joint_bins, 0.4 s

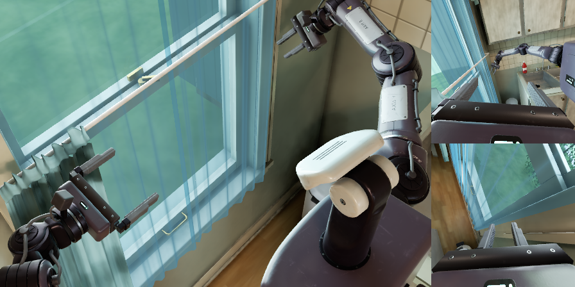R joints 110 60 -134 37 -41 58 -168, 619 -600 1166, 56 38 -74, 83 -25 50, 36. L joints 44 61 -9 113 -55 49 -119, 435 126 1425, 1 -100 -7, -96 1 -28, 110. Torso joints 857. Camera -89 419 2201, 45 -45 -77, -73 -68 -4

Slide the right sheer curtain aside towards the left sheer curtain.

106 121 142 125 146 119 139 83 127 128 129 129 128 128 129 255 128
